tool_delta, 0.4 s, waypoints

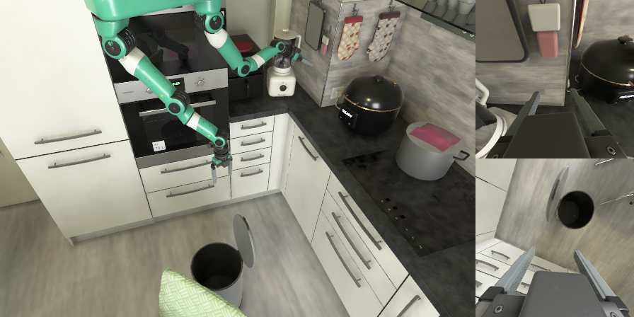R -76 1106 1084, 0 100 0, -79 0 -62, 80. L 397 799 1691, 79 52 33, 40 -3 -92, 62. Base. Camera 2015, 0 67 74, 100 0 0

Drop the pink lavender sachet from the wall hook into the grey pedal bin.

R500500500500500500500 L564480491496514506500 B500500500
